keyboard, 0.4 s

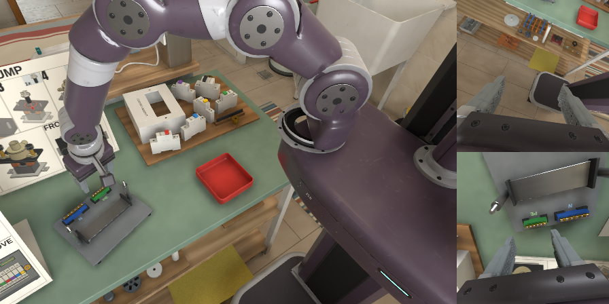R -301 610 432, -17 97 14, -62 0 -79, 62. L 197 459 -80, -43 77 47, 68 -6 73, 94. Base. Camera 1489, 4 75 66, 100 -5 0

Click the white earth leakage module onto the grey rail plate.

R> d13 r34 w47 i7 e6 j6
